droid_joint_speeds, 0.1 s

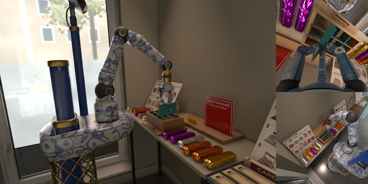R joints -16 17 -26 117 10 48 -106, 447 -45 171, 0 0 -100, 0 100 0, 0, tips 0 -9 146, 5 4 145, -5 4 146. Torso joints 540. Base. Camera -108 -944 449, 36 92 -18, 93 -38 -5

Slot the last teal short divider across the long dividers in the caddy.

[-0.02, 0.02, 0.00, 0.10, -0.03, -0.19, 0.02, 0.79, 0.000, 0.000, 0.000, 0.000, 0.000, 0.000, 0.000, 0.000, 0.000, 0.000, 0.000, 0.000, 0.00]
